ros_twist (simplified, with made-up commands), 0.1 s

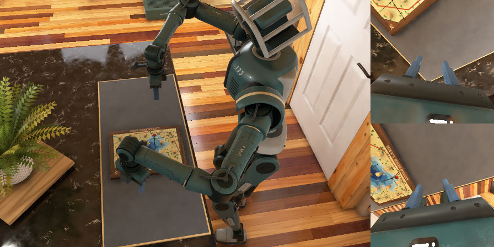R 449 -20 139, 0 0 -100, 15 -99 0, 51. L 456 445 139, -1 0 -100, -86 51 0, 50. Base. Camera 248 1095 1236, 4 -65 -75, -100 -9 2

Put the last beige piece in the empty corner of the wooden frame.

finished: true
